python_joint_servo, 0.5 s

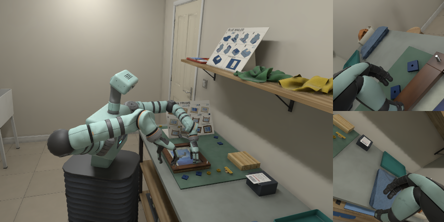R joints 65 119 -31 123 128 -79 57, 408 -358 1153, 0 0 -100, 100 3 0, 33, tips 13 17 105, 20 62 105, 6 62 105. L joints 86 56 -79 99 108 -50 3, 525 74 916, 1 0 -100, -38 93 -1, 44, tips 13 -11 105, 20 -67 105, 6 -67 105. Torso joints 218. Base. Camera 488 -1128 1635, -11 94 -33, 99 14 5
right.servo_j([1.131, 2.085, -0.539, 2.149, 2.230, -1.383, 0.994])
right.gripper.move(0.033)
right.move_thumb(0.013, 0.017, 0.105)
right.move_index(0.020, 0.062, 0.105)
right.move_middle(0.006, 0.062, 0.105)
left.servo_j([1.501, 0.986, -1.375, 1.727, 1.883, -0.867, 0.045])
left.gripper.move(0.044)
left.move_thumb(0.013, -0.011, 0.105)
left.move_index(0.020, -0.067, 0.105)
left.move_middle(0.006, -0.067, 0.105)
torso.move(0.218)
base.move(0.000, 0.000, 0.000)

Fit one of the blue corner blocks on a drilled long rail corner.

right.servo_j([1.131, 2.087, -0.540, 2.150, 2.230, -1.382, 0.994])
right.move_thumb(0.013, 0.017, 0.104)
right.move_middle(0.006, 0.061, 0.105)
left.servo_j([1.479, 0.800, -1.257, 1.398, 2.241, -1.144, -0.439])
left.move_thumb(0.012, -0.011, 0.105)
left.move_middle(0.006, -0.068, 0.105)
